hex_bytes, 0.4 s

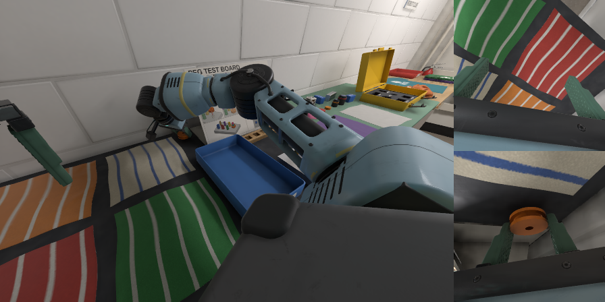R -185 339 574, 21 82 53, -93 0 37, 49. L -231 132 80, 0 100 0, -58 0 -81, 110. Base. Head -54 37. Camera 371, 0 60 80, 100 0 0

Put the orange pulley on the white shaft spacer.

7D7758648800800800A56800800800800800800000800800800800800
